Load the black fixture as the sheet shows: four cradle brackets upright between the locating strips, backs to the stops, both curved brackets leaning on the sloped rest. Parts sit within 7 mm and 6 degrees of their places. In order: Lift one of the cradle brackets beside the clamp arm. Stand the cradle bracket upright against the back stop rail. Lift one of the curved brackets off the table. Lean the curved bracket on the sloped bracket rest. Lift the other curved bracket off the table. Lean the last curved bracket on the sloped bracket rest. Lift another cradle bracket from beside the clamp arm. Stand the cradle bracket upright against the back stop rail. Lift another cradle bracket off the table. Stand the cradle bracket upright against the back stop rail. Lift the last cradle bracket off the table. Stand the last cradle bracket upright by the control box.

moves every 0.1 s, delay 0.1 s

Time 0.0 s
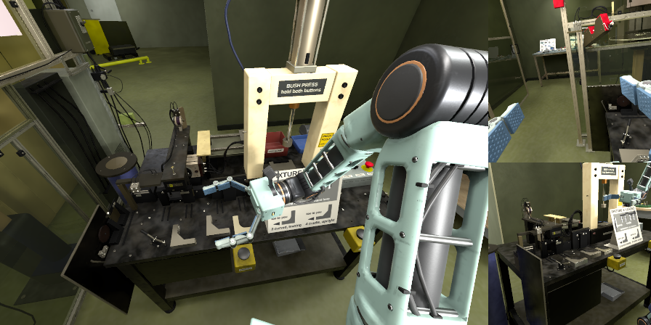C540 R480598321405508469468487594138e551516301

hold
B500501500
B499503500
B497507501
B496511501
B495514502
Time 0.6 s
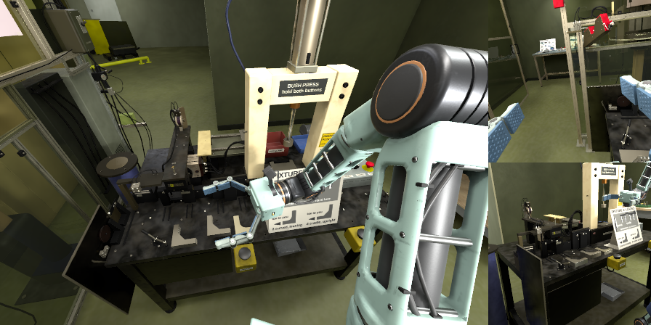C540 R479598321405507469468487594138e551516301

B493517502
B492520502
B491523502
B490525503
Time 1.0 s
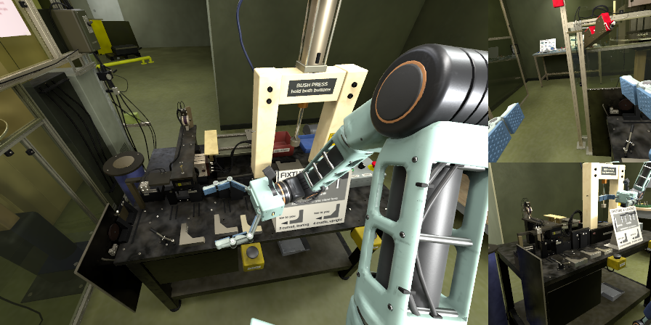C540 R480598321405508469468487594138e549516301

B489528503
B488530503
B488532504
B487534504
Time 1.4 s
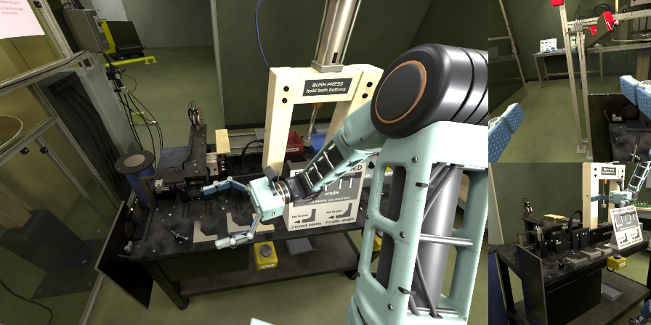C540 R480598321405508469468487594138e551516301

B486536504
B486537504
B485538504
B485538504
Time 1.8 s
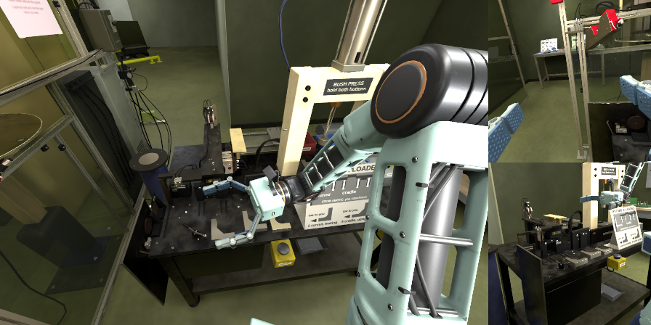C540 R480598321405508469468487594138e551516301

B485539504
B485539504
B485539504
B485538504
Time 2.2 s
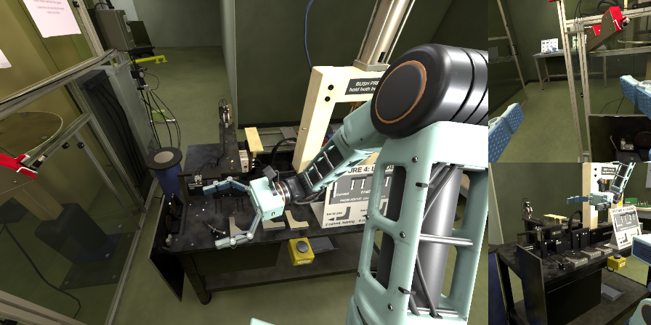C540 R480598321405508469468487594138e551516301

B485538504
B486536504
B486535504
B487533504
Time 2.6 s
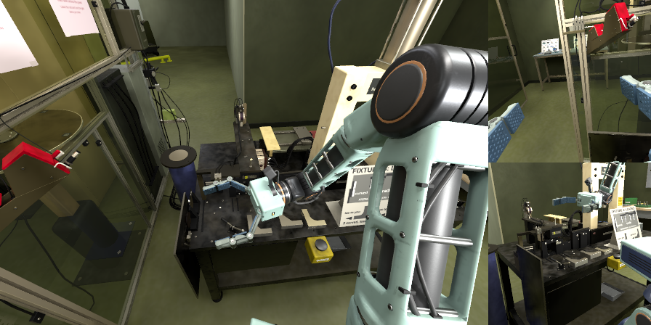C540 R480598321405508469468487594138e551516301

B488531504
B489529503
B490526503
B491524502
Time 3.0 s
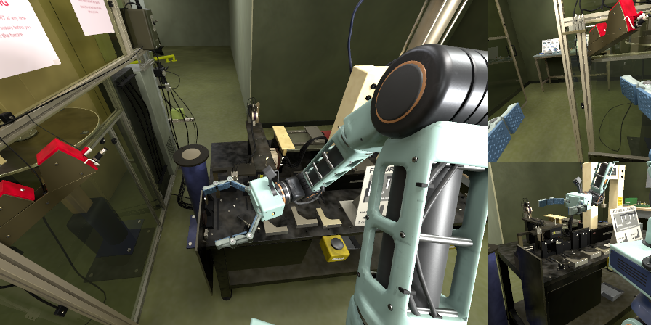C540 R480598321405508469468487594138e550516301

B492521502
B493518502
B494515502
B495512501
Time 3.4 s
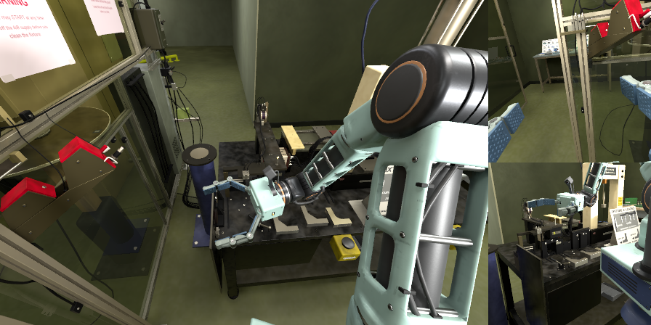C540 R480598321405508469468487594138e550516301

B497509501
B498505501
hold
hold
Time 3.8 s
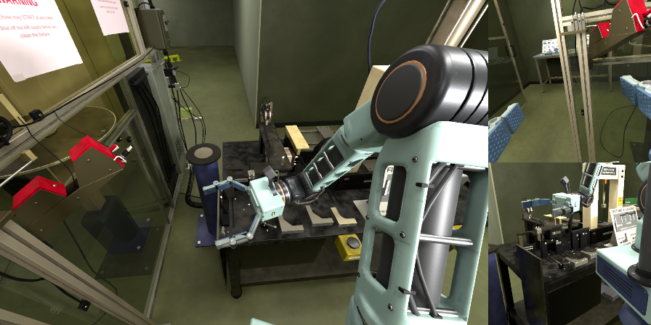C540 R480598321405508469468487594138e551516301

hold
hold
hold
R500501500
R500505500e500505500
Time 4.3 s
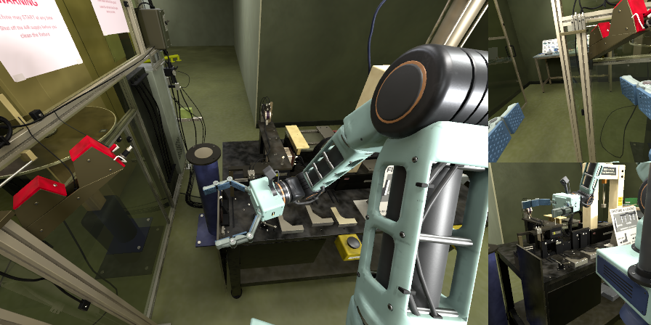C540 R480598321405508469468487594138e551516301

R500511500e500511500
R500517500e500517500
R500522500e500521502
R500526500e501524504
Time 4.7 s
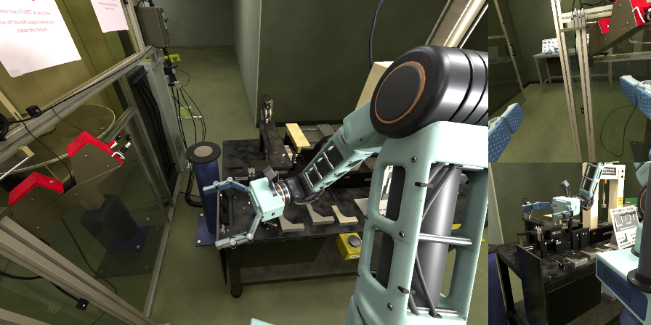C540 R480599321405508469468487594138e551516302

R500524500e501523502
R500522500e500522501
R500519500e499519499
R500519500e500519499
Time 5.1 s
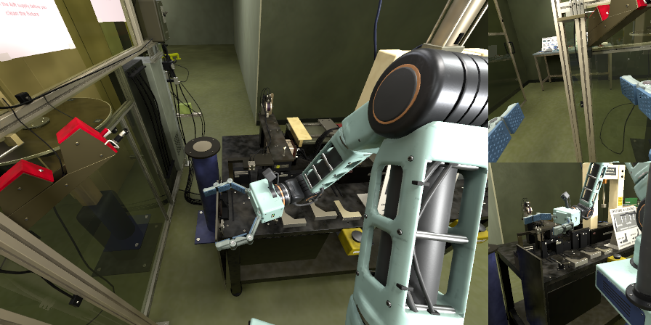C540 R479600321405507469468487594138e551518303

R500519500e500520499
R500521500e500521500
R500521500e500521500
R500520500e500520500
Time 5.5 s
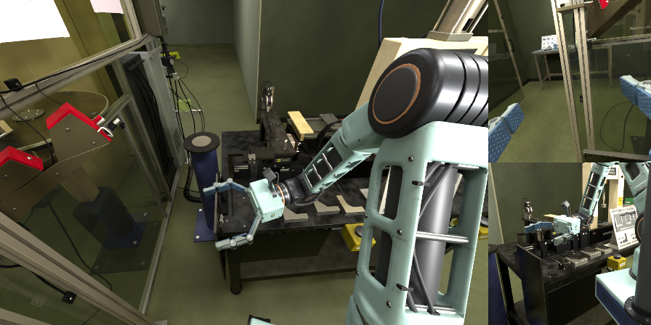C540 R479600321405507469468487594138e551517303

R500519500e500519499
R500519500e500519499
R500516500e499517496
R500510500e499512495
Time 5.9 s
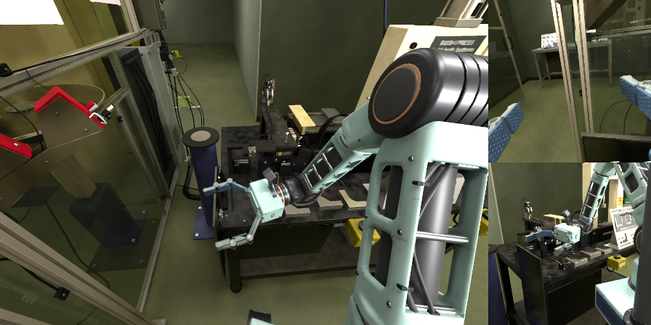C540 R480600321405508469468487594138e551517303

hold
hold
hold
hold
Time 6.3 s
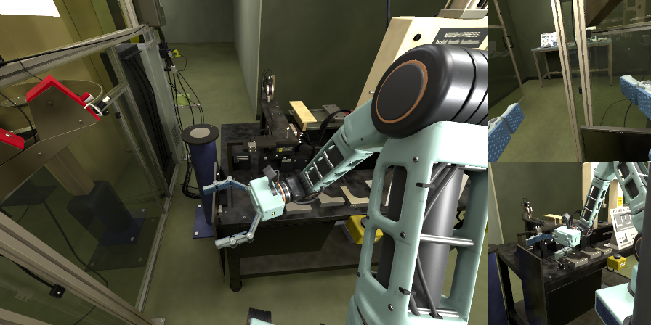C540 R480598321405508469468487594138e551516301

hold
R515502507500501496460
R531503514501503492460
R542504518501504490460
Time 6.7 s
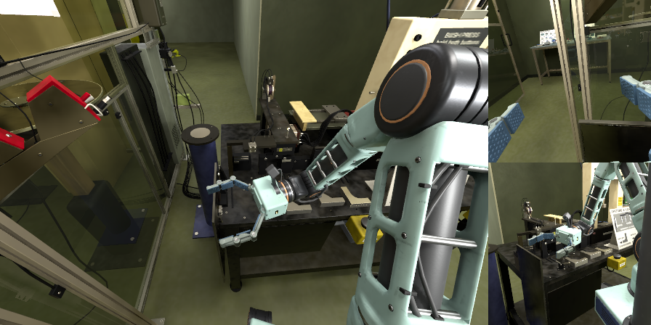C540 R486599324405513471469489595132e553515299

R545505519501504488460
R547506521501503487460
R547508520501503487460
R547511520500504487460
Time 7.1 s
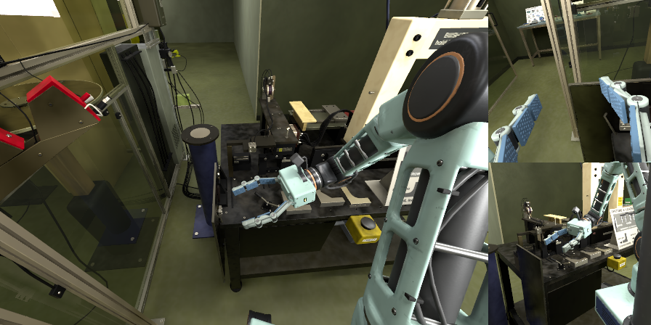C540 R504601332407529476473492596085e555513295

R547513519501504487464
R547515518501504487500
R547515518501504487500
R546515518501504488500
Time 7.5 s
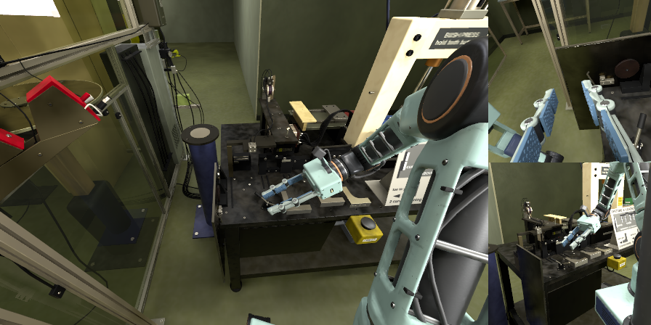C540 R527607341414548483478496598042e559514295

R547515519501504488500
R547514520501504488500
R547511521501504488500
R547510522501504489500
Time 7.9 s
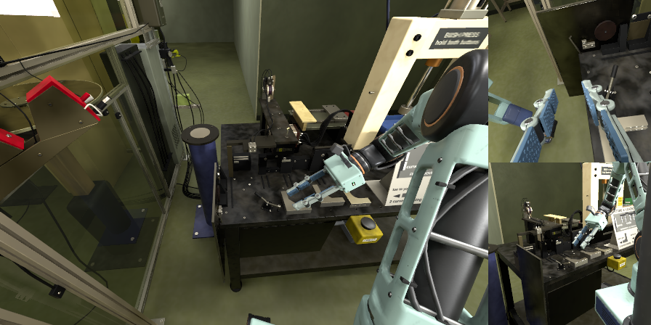C540 R545612348422561488483498599041e562516297

R545511522501503490500
R542514521501503490500
R535517518501503490500
R519519511501503492500
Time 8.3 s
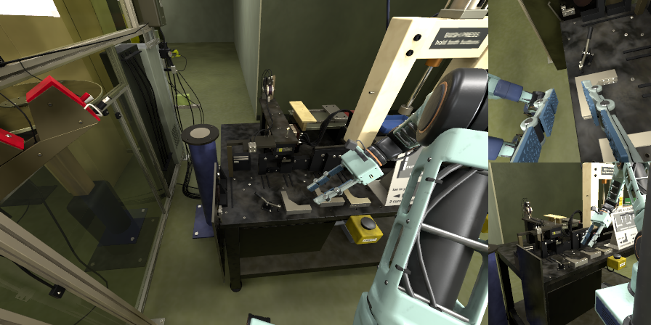C540 R564618357432572492488500599041e567521302

R504519504501502495500
R498512500
hold
R499500500
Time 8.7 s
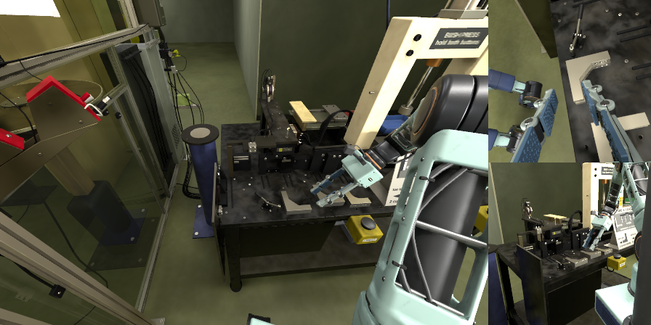C540 R567624359436576494490500599041e568523304

hold
R499503501
R499515502500501500500
R498528503500502500500
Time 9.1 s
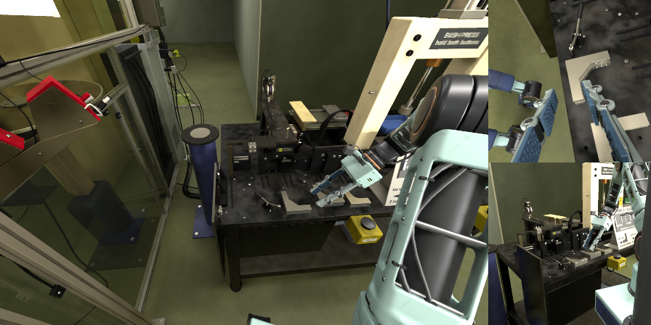C540 R567625359436577494490500599042e568523304

R495531503500502500500
R493527502500502500500
R491519501
R491512500
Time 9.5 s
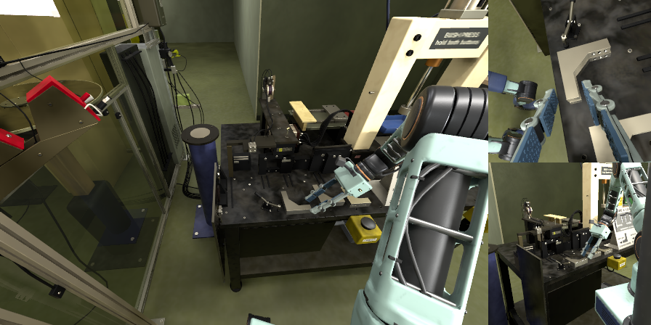C540 R565637360436576495493500600041e569528309

R495506499
hold
hold
R500500500500500500460
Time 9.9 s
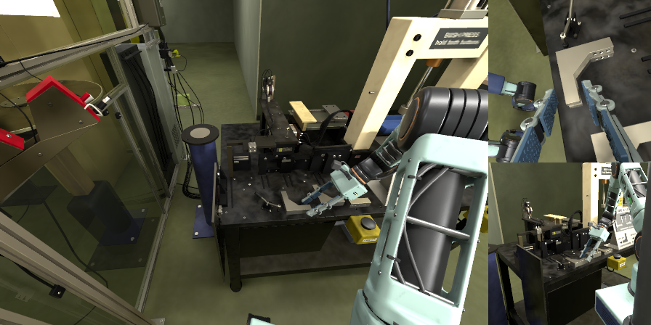C540 R563639360436576496493500600041e569528309

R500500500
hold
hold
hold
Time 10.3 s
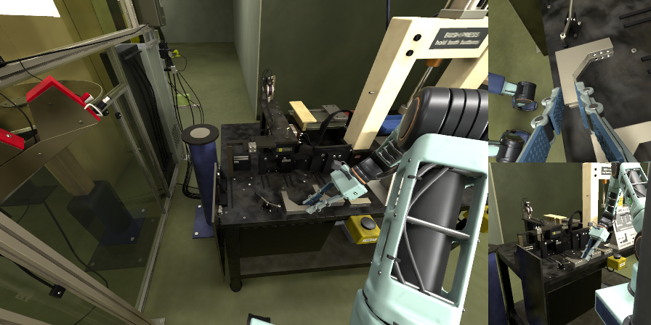C540 R563639360436576495493500600021e569528309

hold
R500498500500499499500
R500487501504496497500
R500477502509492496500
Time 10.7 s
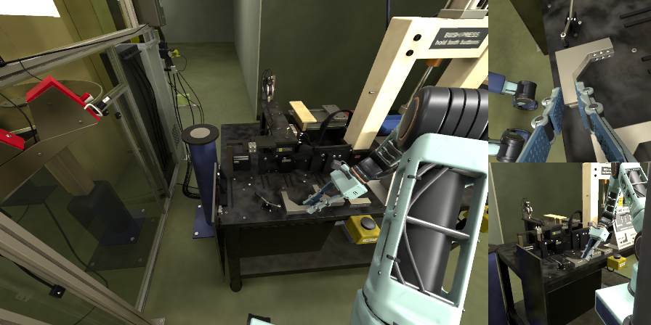C540 R563638360437578495490498599020e568526308

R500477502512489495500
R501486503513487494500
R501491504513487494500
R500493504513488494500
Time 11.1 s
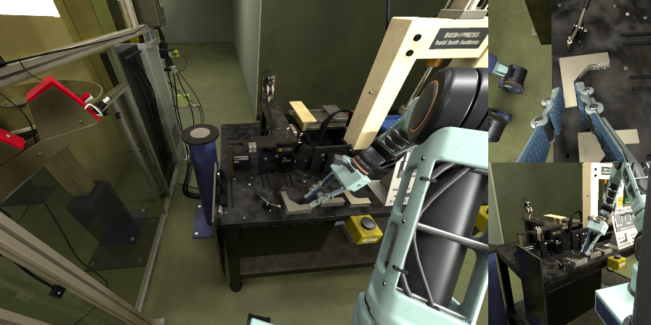C540 R563630361445583500472481594013e564520302

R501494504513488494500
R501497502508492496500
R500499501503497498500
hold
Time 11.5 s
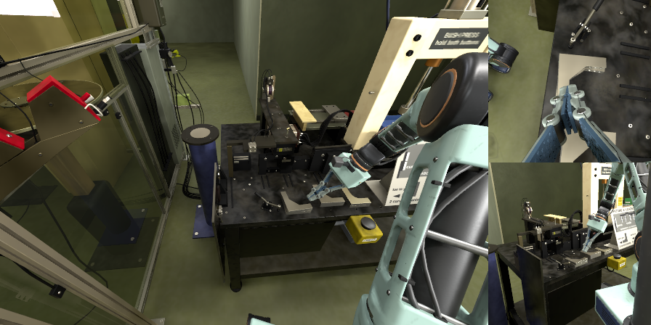C540 R564629362450586504459472587000e563517298

R500500500
R500500500500500500540
R501498500496503502540
R502496499491506504540
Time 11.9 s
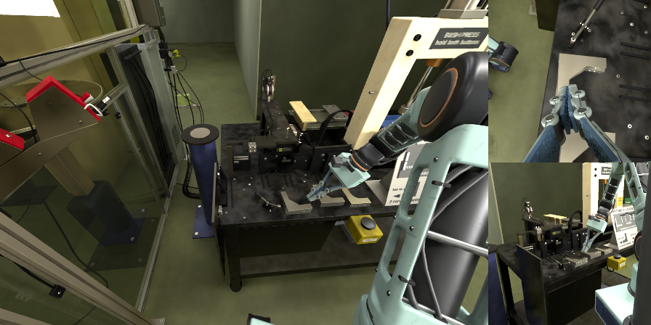C540 R563628362450586504460472587004e562516298

R504495499487509506532
R504495498485510506500
R505496498485510506500
R505499500486510506500
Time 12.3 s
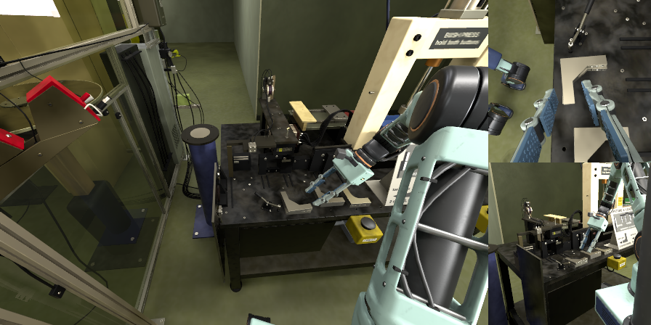C540 R565626362442581494476490596041e565522304

R504507500489508505500
R500516500494505503500
R497515500497502502500
hold
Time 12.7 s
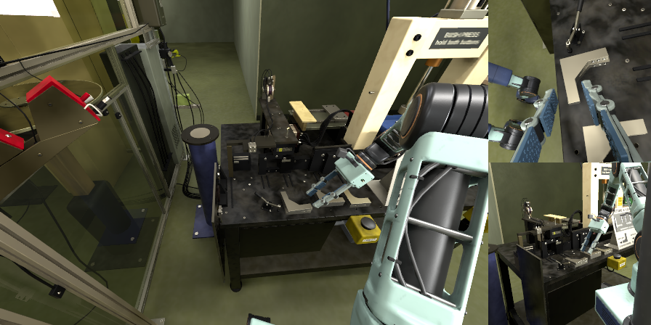C540 R566630362437577490484500599041e568527308

hold
hold
R500502500
R498511499
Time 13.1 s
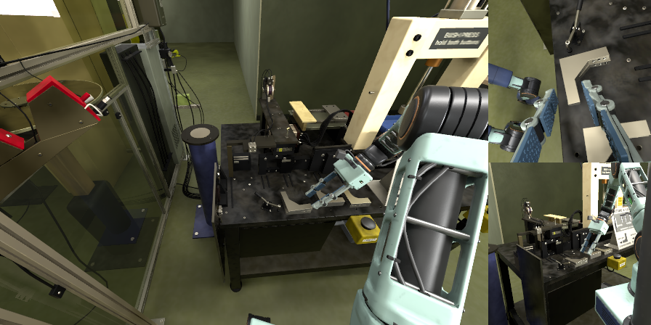C540 R565631362437577490484500599041e569528309

R496520498
R493520498500501500500
R492514499
R494507499
